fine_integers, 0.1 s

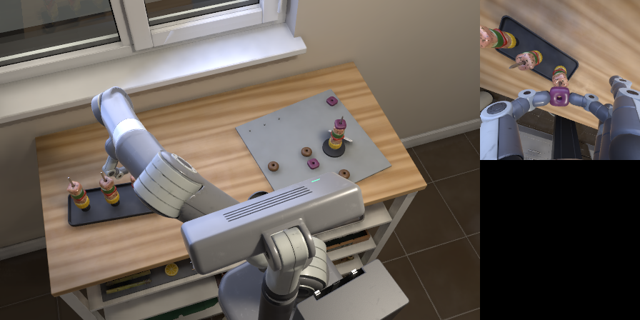R 599 221 1040, 0 0 -100, 19 -98 0, 30, tips 0 -29 158, 30 98 175, 0 25 160, -30 102 174. Base. Camera -228 314 2266, 48 -26 -84, -48 -88 0
59865,22054,103969,-31246,-2958,63,3030,0,-2867,15766,3034,9835,17540,0,2493,15966,-3034,10165,17417,0,0,0

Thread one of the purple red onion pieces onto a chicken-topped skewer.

59888,22072,102072,-31241,-2953,23,1569,0,-2378,15567,3034,9890,17514,0,1861,15716,-3034,10854,16959,0,11,0
